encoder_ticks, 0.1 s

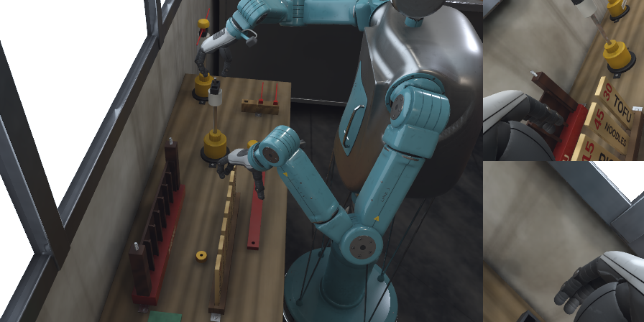R joints 73 30 -60 107 44 -96 58, 520 -122 322, 0 -1 -100, 100 4 0, 38, tips 15 20 124, 21 73 125, 4 73 125. L joints 15 27 -1 130 45 -100 -6, 398 230 229, 0 0 -100, -82 57 0, 96, tips 15 12 123, 21 -106 124, 4 -106 125. Torso joints 415. Base. Camera 349 1058 1065, 5 -74 -68, -99 -10 4
2874,2393,1370,3268,2545,951,2708,38,15,20,124,21,73,125,4,73,125,2223,2352,2040,3531,2563,915,1975,96,15,12,123,21,-106,124,4,-106,125,415,0,0,2048

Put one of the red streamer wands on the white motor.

2888,2394,1364,3266,2557,949,2710,38,15,19,124,21,73,125,4,73,125,2222,2351,2040,3531,2562,916,1974,96,15,12,123,21,-106,124,4,-106,125,416,0,0,2048
